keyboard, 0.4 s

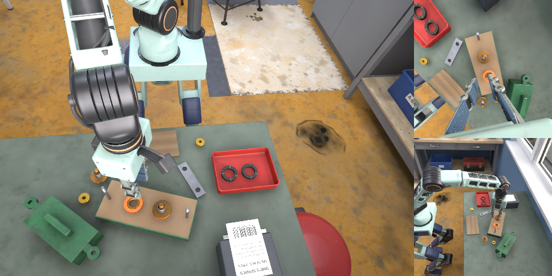R -103 531 220, 0 100 -1, -21 -1 -98, 30. Base. Camera 660, 7 84 54, 100 -9 0

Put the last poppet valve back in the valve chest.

> a76 f6 w42
